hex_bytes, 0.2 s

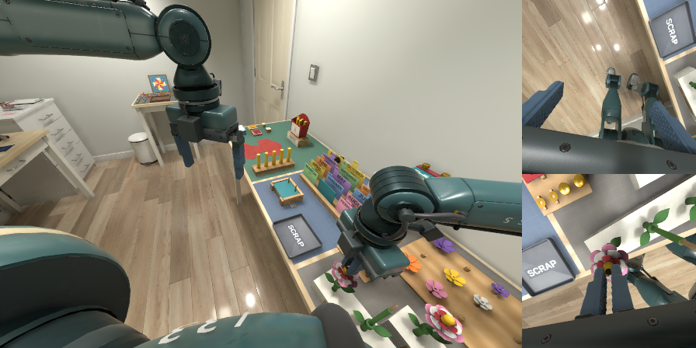R 187 376 167, 0 100 -1, 18 -1 -98, 8. L -99 210 293, 0 100 0, 94 0 -34, 110. Base. Camera 550, 0 62 79, 100 0 0

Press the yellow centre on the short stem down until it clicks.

800800800800800800FF3800800800800800800000800800800
